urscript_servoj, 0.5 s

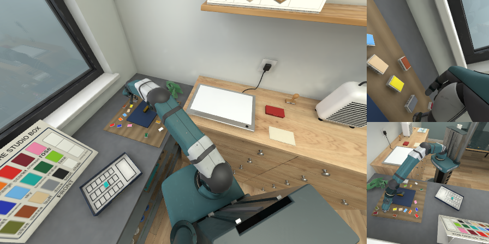R joints -18 62 55 19 -37, 807 239 53, 31 -28 -91, 68 73 0, 25, tips 15 19 124, 15 75 125, 6 43 74. Torso joints 568. Base. Camera 8 146 710, 54 -22 -81, -37 -93 0
servoj([-0.3196, 1.0823, 0.9652, 0.3327, -0.6470])
rq_move(189)
set_thumb([0.015, 0.019, 0.124])
set_index([0.015, 0.075, 0.125])
set_middle([0.006, 0.043, 0.074])
set_torso([0.568])
set_base([0.000, 0.000, 0.0000])

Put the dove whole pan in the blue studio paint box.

servoj([-0.3221, 1.0701, 0.9996, 0.2874, -0.7127])
set_base([0.000, 0.000, -0.0001])
